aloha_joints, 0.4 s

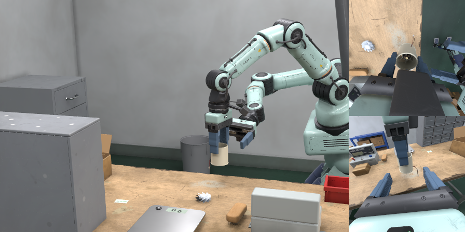R joints -18 95 59 83 5 -24 82, 255 467 113, 21 95 -22, 98 -20 6, 84. L joints 43 21 -4 82 -8 57 -60, 270 560 120, 0 0 -100, -27 -96 0, 54. Torso joints 288. Camera -144 2130 652, 33 -91 -25, -94 -33 -3
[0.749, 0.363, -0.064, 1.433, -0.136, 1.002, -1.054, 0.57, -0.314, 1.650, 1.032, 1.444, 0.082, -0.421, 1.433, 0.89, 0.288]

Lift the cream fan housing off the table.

[0.749, 0.362, -0.064, 1.433, -0.135, 1.002, -1.055, 0.52, -0.553, 1.852, 1.164, 0.966, -0.013, -0.304, 1.475, 0.89, 0.288]
